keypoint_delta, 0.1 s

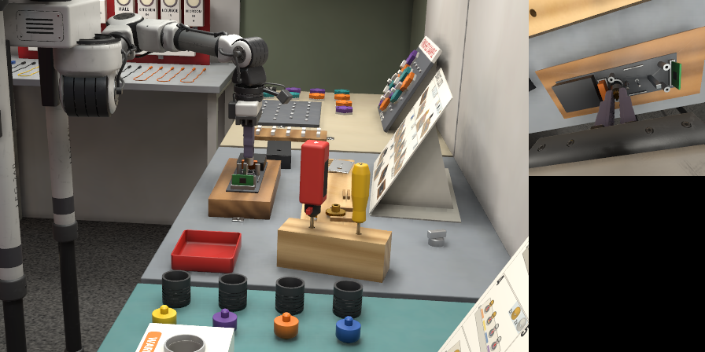R -25 444 1698, 1 100 1, -10 1 -99, 10. Base. Camera 1405, 1 28 96, 100 -2 0

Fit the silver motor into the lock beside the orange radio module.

R499511501499500493501500502 B500500500
